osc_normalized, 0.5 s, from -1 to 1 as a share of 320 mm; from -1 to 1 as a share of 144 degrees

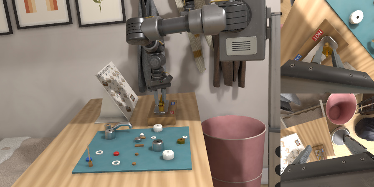R 380 -400 410, -1 0 -100, -97 -23 0, 110. L 452 53 107, 0 0 -100, 71 70 0, 30. Base. Camera -57 1492 575, 38 -89 -26, -92 -37 -10

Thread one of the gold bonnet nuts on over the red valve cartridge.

[0.000, 0.000, 0.000, 0.000, 0.000, 0.000, -1.00, -0.003, 0.001, -0.038, 0.000, 0.000, 0.000, 0.60, 0.000, 0.000, 0.000]
